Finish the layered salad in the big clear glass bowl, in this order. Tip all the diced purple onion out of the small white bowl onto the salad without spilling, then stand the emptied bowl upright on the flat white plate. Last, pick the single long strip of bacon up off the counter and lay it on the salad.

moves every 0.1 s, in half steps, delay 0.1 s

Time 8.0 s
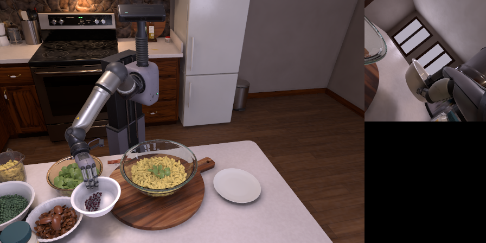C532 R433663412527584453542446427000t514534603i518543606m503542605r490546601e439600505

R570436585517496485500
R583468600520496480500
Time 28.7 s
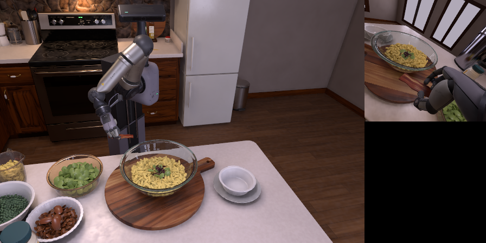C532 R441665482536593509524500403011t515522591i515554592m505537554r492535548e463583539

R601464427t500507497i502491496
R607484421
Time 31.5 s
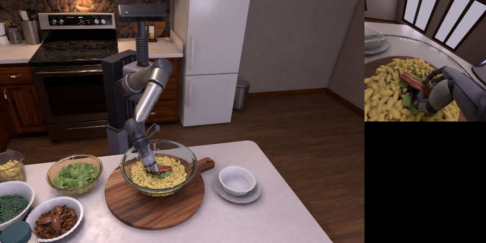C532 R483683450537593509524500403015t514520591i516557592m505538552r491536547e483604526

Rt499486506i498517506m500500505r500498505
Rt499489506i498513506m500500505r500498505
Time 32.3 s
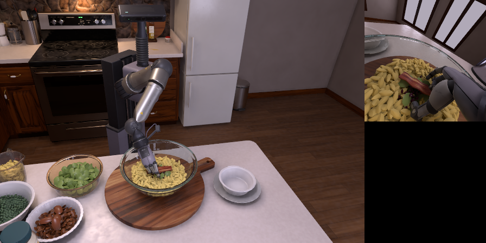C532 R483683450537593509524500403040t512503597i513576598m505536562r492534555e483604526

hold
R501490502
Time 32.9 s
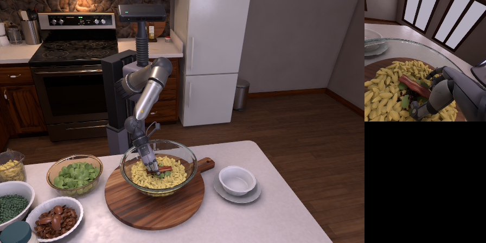C532 R483680450537593509524500403040t512503598i513576598m505536562r492534555e482602528

R489376530
R487370535
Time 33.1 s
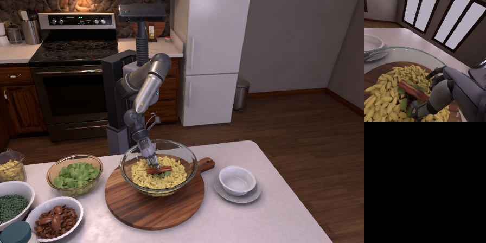C532 R482671451537593509524500403040t512503598i513576598m505536562r492534555e481598532

R483368538
R485376535
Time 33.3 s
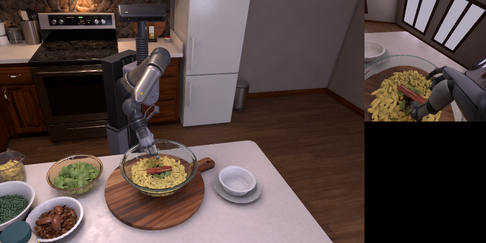C532 R481660454537593509524500403040t512503598i513576598m505536562r492534555e480594538

R487398530
R492428523
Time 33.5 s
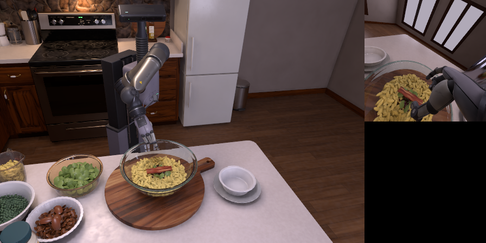C532 R480649457537593509524500403040t512503597i513576598m505536562r492534555e479591543

R495460514
hold
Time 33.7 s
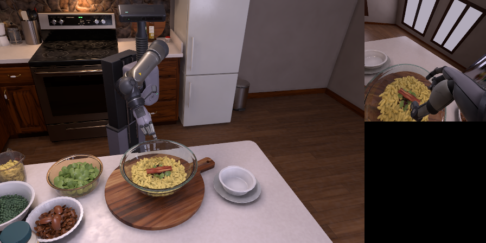C532 R479642459537593509524500403040t512503598i513576598m505536562r492534555e478589546

hold
hold
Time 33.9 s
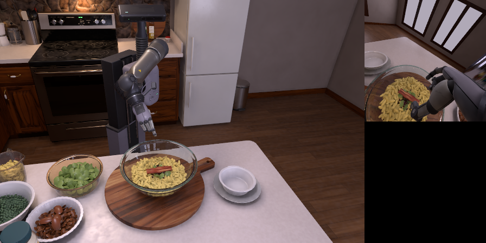C532 R479640460537593509524500403040t512503597i513576598m505536562r492534555e478589547

hold
hold
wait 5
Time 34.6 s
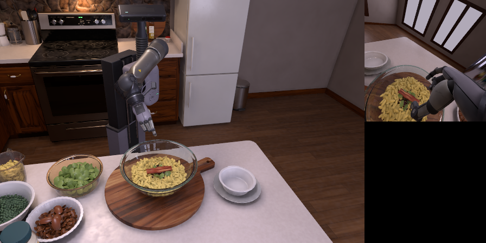C532 R479640460537593509524500403040t512503598i513576598m505536562r492534555e478589547

hold
hold
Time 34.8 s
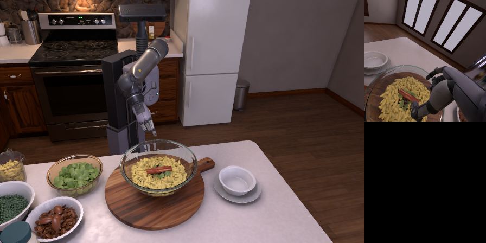C532 R479640460537593509524500403040t512503598i513576598m505536562r492534555e478589547

hold
hold
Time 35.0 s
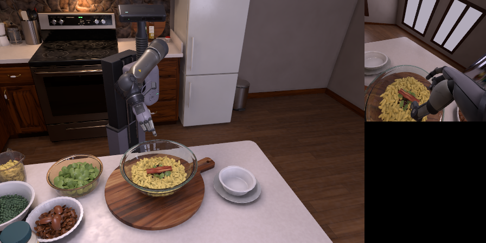C532 R479640460537593509524500403040t512503598i513576598m505536562r492534555e478589547

hold
hold
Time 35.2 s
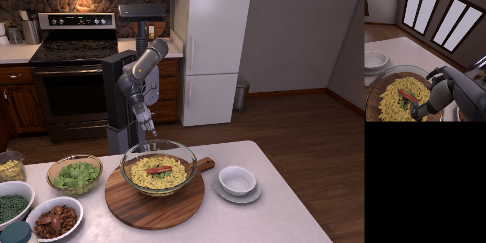C532 R479640460537593509524500403040t512503598i513576598m505536562r492534555e478589547

hold
hold
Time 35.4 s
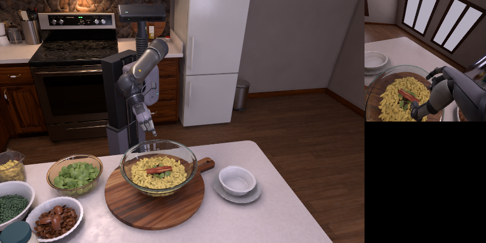C532 R479640460537593509524500403040t512503597i513576598m505536562r492534555e478589547

done
